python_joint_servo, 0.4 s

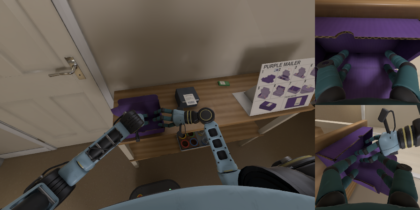R joints -12 8 2 116 70 -74 -77, 423 -81 910, 35 86 -37, 0 40 92, 46, tips 19 -32 131, 19 30 131, -19 31 131, -19 -31 131. L joints 26 17 -57 107 5 -89 -31, 467 30 851, 51 -1 -86, 1 100 -1, 80, tips 19 46 131, 19 -49 132, -19 -49 131, -19 49 131. Torso joints 733. Base. Head -12 53. Camera 127 -16 1424, 59 -12 -80, -20 -98 0
right.servo_j([-0.211, 0.134, 0.036, 2.017, 1.227, -1.291, -1.337])
right.gripper.move(0.046)
right.move_thumb(0.019, -0.032, 0.131)
right.move_index(0.019, 0.030, 0.131)
right.move_middle(-0.019, 0.031, 0.131)
right.move_ring(-0.019, -0.031, 0.131)
left.servo_j([0.448, 0.292, -1.003, 1.864, 0.085, -1.557, -0.544])
left.gripper.move(0.080)
left.move_thumb(0.019, 0.046, 0.131)
left.move_index(0.019, -0.049, 0.132)
left.move_middle(-0.019, -0.049, 0.131)
left.move_ring(-0.019, 0.049, 0.131)
torso.move(0.733)
base.move(0.000, 0.000, 0.000)
head.move(-0.201, 0.921)

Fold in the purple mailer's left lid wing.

right.servo_j([-0.081, 0.160, -0.324, 2.206, 0.437, -1.391, -0.999])
right.gripper.move(0.050)
right.move_thumb(0.019, -0.033, 0.131)
right.move_index(0.019, 0.033, 0.131)
right.move_middle(-0.019, 0.033, 0.131)
right.move_ring(-0.019, -0.033, 0.131)
left.servo_j([0.213, 0.630, -0.583, 2.231, 0.590, -1.372, -0.631])
left.gripper.move(0.046)
left.move_thumb(0.019, 0.027, 0.131)
left.move_index(0.019, -0.032, 0.132)
left.move_middle(-0.019, -0.030, 0.131)
left.move_ring(-0.019, 0.030, 0.131)
